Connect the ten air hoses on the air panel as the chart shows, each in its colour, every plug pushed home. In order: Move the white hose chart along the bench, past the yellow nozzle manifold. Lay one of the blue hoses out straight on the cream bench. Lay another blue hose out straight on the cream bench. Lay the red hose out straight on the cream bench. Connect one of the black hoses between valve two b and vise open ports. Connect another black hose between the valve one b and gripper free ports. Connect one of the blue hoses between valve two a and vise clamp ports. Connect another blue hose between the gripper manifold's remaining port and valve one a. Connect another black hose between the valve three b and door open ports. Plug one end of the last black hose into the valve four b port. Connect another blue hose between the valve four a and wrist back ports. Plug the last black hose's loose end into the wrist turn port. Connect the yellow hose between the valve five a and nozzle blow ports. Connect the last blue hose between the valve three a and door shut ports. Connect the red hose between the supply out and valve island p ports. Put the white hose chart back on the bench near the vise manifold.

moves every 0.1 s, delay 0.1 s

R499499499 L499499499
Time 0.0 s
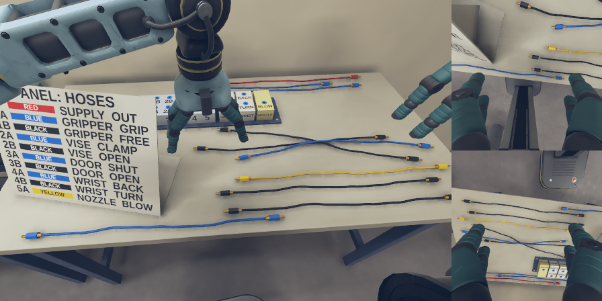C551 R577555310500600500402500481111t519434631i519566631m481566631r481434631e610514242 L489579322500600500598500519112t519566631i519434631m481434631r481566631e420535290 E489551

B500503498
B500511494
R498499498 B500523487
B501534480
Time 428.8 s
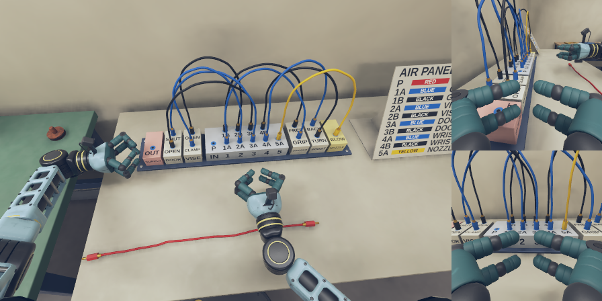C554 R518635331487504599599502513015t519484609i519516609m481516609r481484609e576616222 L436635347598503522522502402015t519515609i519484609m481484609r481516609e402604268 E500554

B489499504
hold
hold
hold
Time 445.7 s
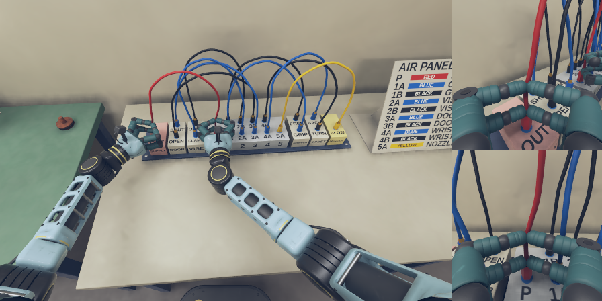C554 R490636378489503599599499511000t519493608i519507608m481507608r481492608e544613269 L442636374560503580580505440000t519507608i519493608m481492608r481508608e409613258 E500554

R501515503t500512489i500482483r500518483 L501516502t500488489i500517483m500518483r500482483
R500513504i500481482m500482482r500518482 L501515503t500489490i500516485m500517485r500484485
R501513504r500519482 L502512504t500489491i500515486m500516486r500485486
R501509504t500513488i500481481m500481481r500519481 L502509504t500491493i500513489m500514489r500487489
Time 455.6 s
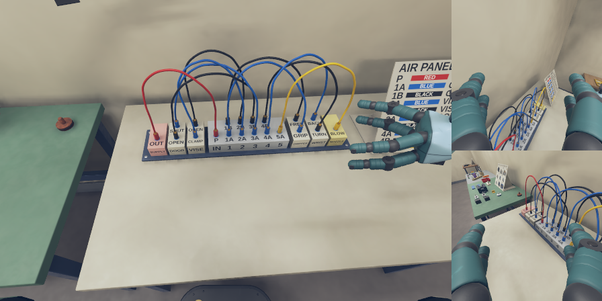C554 R559580317415535540546510588111t519434632i519566631m481566631r481434631e615583222 L462526360584505554554483418112t519566631i519434631m481434631r481566631e377550270 E500554

B503491501
B505484501
B507477502
B509471502
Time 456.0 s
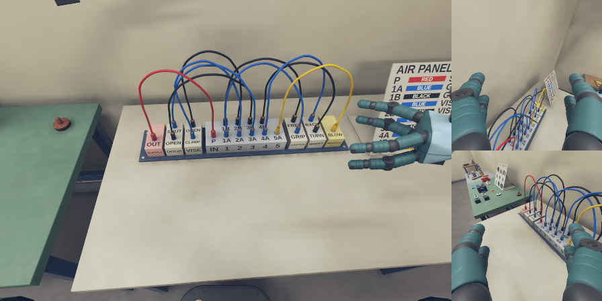C554 R560580317415535540546510588111t519434632i519566631m481566631r481434631e615583222 L462527360584505554554482418112t519566631i519434631m481434631r481566631e377550270 E500554

B511465502
L502499499 B513459502
B515453503
B516448504
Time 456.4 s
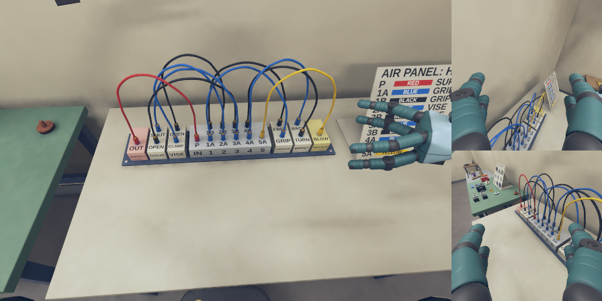C554 R560580317415535540546510588111t519434632i519566631m481566631r481434631e614583221 L462526360584505554554482418112t519566631i519434631m481434631r481566631e375550270 E500554

B518444504
B519440504
B520436504
B521433505
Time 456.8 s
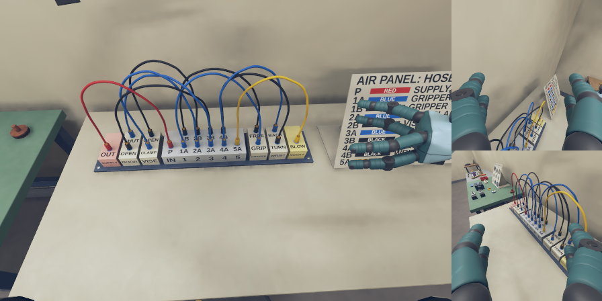C554 R559580317415535540546510588111t519434632i519566631m481566631r481434631e612583221 L462526360584505554554482418112t519566631i519434631m481434631r481566631e374550270 E500554

B522431505
B523429505
B523428505
B523428505
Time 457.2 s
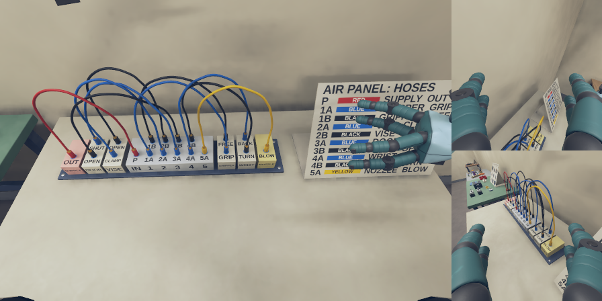C554 R559580317415535540546510588111t519434632i519566631m481566631r481434631e612583221 L462526360584505554554483418112t519566631i519434631m481434631r481566631e373550269 E500554

B522428505
B522429505
B522430505
B522432504
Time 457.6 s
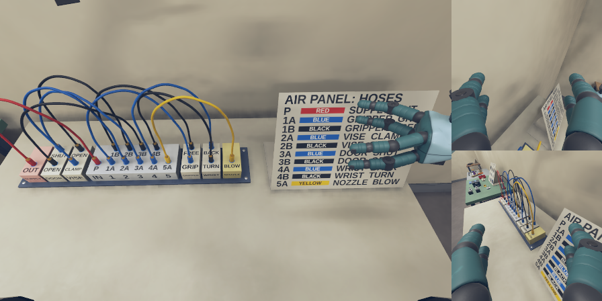C554 R559580317415535540546510588111t519434632i519566631m481566631r481434631e611583221 L462526360584505554554483418112t519566631i519434631m481434631r481566631e373550269 E500554

B521435504
B519439504
B518443504
B517447504
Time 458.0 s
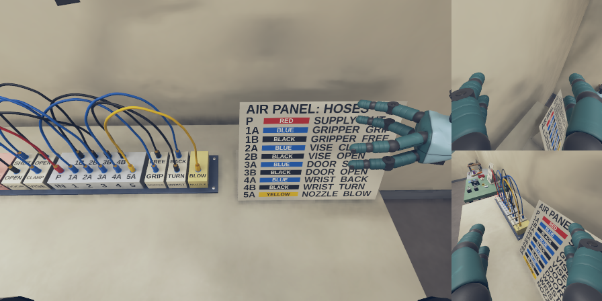C554 R559580317415535540546510588111t519434632i519566631m481566631r481434631e612583221 L462526360584505554554482418112t519566631i519434631m481434631r481566631e373550269 E500554

B515452503
B513457503
B512463502
B510469502
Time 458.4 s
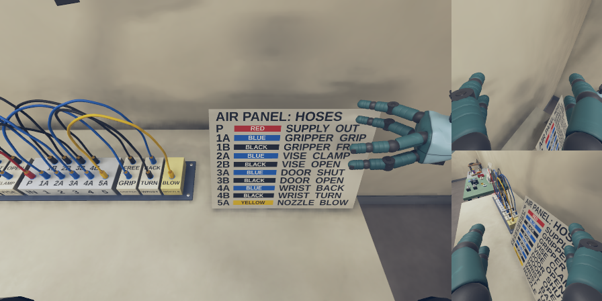C554 R559580317415535540546510588111t519434632i519566631m481566631r481434631e613583221 L462526360584505554554483418112t519566631i519434631m481434631r481566631e374550269 E500554

B508475502
B506481502
B504488501
hold
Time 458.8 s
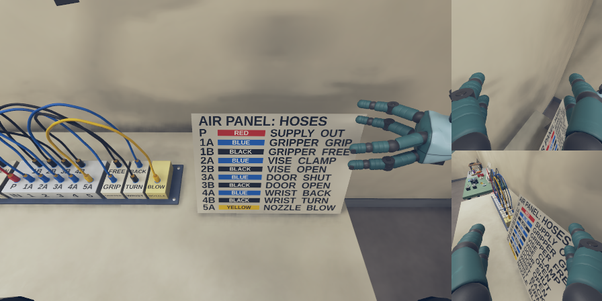C554 R559580317415535540546510588111t519434632i519566631m481566631r481434631e614583221 L462526360584505554554483418112t519566631i519434631m481434631r481566631e375550269 E500554

hold
hold
hold
hold
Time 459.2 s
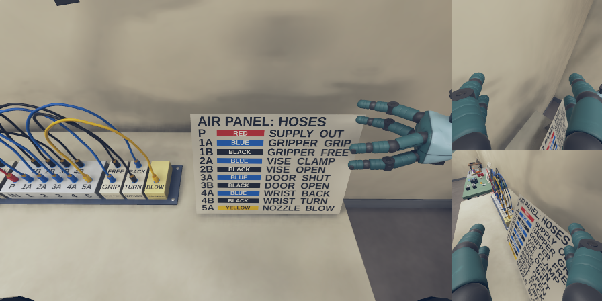C554 R559580317415535540546510588111t519434632i519566631m481566631r481434631e616583222 L462526360584505554554482418112t519566631i519434631m481434631r481566631e377550270 E500554

hold
hold
hold
hold
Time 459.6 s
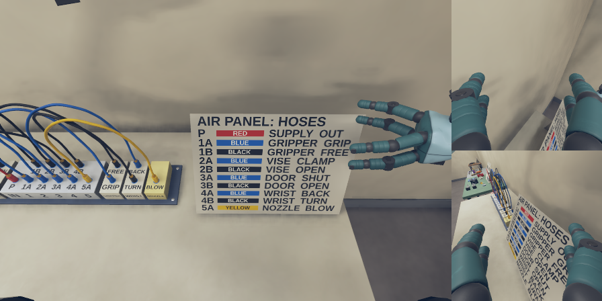C554 R559580317415535540546510588111t519434632i519566631m481566631r481434631e615583222 L462526360584505554554483418112t519566631i519434631m481434631r481566631e376550270 E500554

R502501499498499501500t500506500i500494500m500494500r500506500 L501502498497504505500t500494500i500506500m500506500r500494500
R505504499497498503500t500512500i500488500m500488500r500512500 L503505498494509511500t500488500i500512500m500512500r500488500
R511508500495498504500i500489500m500488500 L507511497492512515500t500489500i500511500m500512500r500488500
R516513500494497505500t500510499i500489499m500489499r500510499 L511518496491514517500t500489500i500511500m500511500r500489500
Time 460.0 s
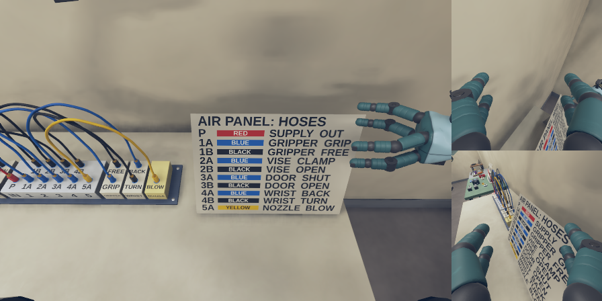C554 R560580317414534538544513589099t519443632i519558632m481558632r481442632e616583223 L463528360586512550551483416100t519558632i519442632m481442632r481558631e378550272 E500554

R523518500494497505500t500510499i500490499m500489499r500510499 L516527494490514517500t500489500i500511500m500511500r500489500
R528523499494497505500t500510500i500489500m500489500r500511500 L520535492490514517500t500489500i500511500m500511500r500489500
R534528499494498505500t500512500i500488500m500488500r500512500 L523543490490514517500t500489500i500511500m500511500r500489500
R538531499494498504500t500512500i500488500m500488500r500512500 L524548488490514517500t500489500i500511500m500511500r500489500
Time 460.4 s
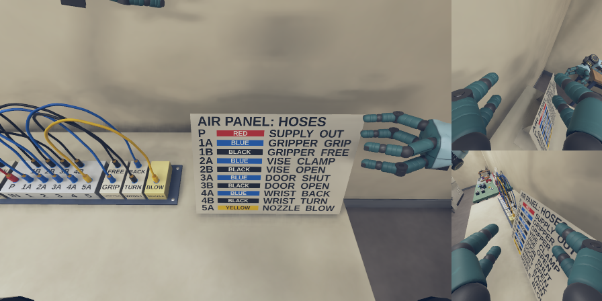C554 R568586317411531533541521589074t519455631i519546631m481545631r481454631e615584223 L468537358588533533541482410074t519544632i519454632m481455631r481546631e382548278 E500554

R539533500494497504500t500503500i500495500m500494500r500505500e503497509 L521552487490514518500t500500499i500505500m500505500r500495500e516499519
R539534500494497504500t500516498i500475496m500475496r500525496e505495512 L516552488491514518500t500491498i500515498m500515498r500484498e516499518
R538535500494497504500t500505500i500493500m500493500r500507500e506495515 L510552488491514518500t500496500i500504500m500504500r500496500e514499517
R537535500494498504500t500519496i500474494m500474494r500526494e505496518 L504551488491514517500t500492500i500511499m500511499r500489499
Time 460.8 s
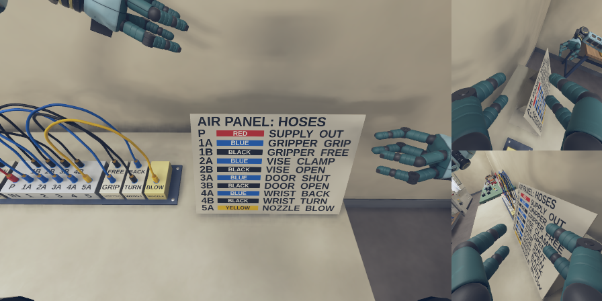C554 R580597317408528529536529588043t519469631i519529630m481528630r481471630e615584225 L474554354584553515530480407053t519535630i519466631m481466631r481533631e386548284 E500554

R534534500494497504500t500495500i500508501m500509501r500493501 L498550488490514517500t500500501i500498500m500498500r500502500
R531532500494497504500t500493501 L494548489490514517500
R526528502494497504500 L493544490490514518500t500502500
R521525504494498504500 L494538492491514518500
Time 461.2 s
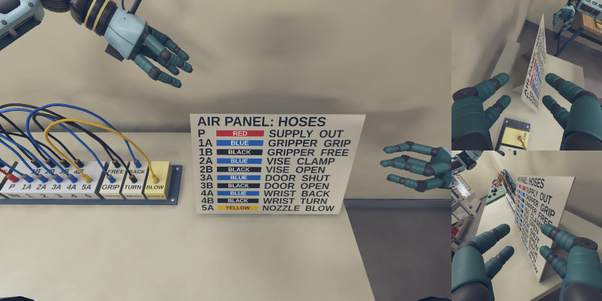C554 R591608317406524524531537587045t519468631i519530631m481530631r481470631e617583231 L474571350573568496519474405050t519533631i519467631m481467631r481532631e391549289 E500554

R514520506494498504500 L496531494491514518500
R507516508495498504500m500501500 L499525495491513517500
R496511514496498503500 L503522497492511514500
R487507521497498502500 L507520498494509511500
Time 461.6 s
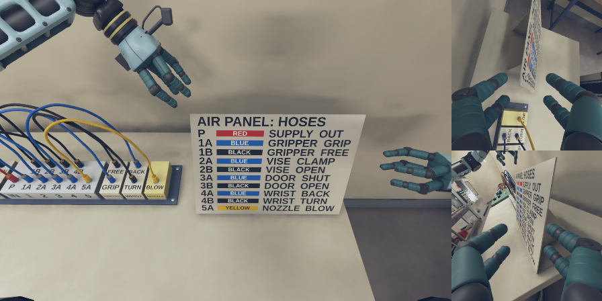C554 R596615319404520520527544586051t519466631i519534631m481534631r481466631e616585240 L473582348557579479510467406052t519534631i519466631m481466631r481533631e398549295 E500554

R479505528 L509520500496505507500
R477503530 L509519500
R482502522 L507514500
hold
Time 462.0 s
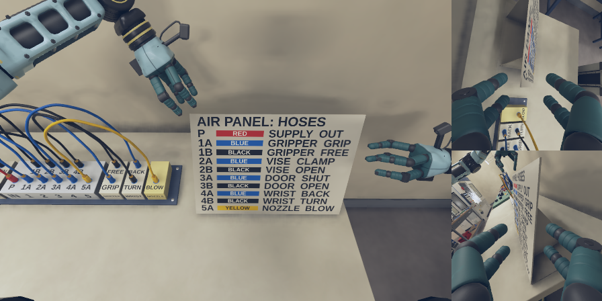C554 R590617327403519517525546585052t519466631i519534631m481534631r481466631e612589249 L475588348549582472507464407052t519534631i519466631m481466631r481534631e406549299 E500554

hold
hold
R499499499
hold
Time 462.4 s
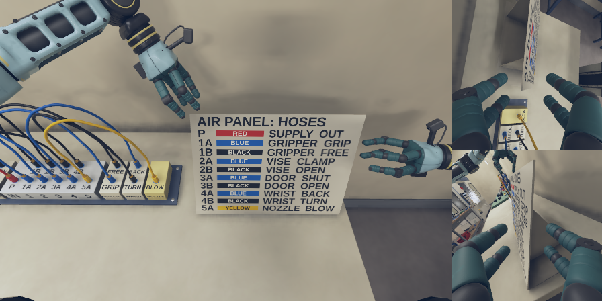C554 R589617329404519518525546585052t519466631i519534631m481534631r481466631e611590251 L476589348549583472508464407052t519534631i519466631m481466631r481534631e407550300 E500554

hold
hold
R498499498 L497499498
hold
hold
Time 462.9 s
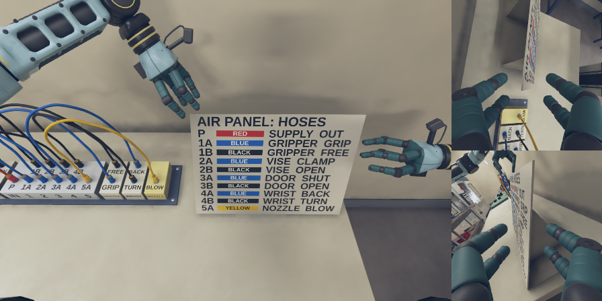C554 R589617329404519518525546585052t519466631i519534631m481534631r481466631e611590251 L476589348549583472508464407052t519534631i519466631m481466631r481534631e407550300 E500554

hold
hold
R487501501499500500500t500505500i500495500m500495500r500505500 L508514495t500495500i500505500m500505500r500495500
R475503503 L516527491501500500500e503508503
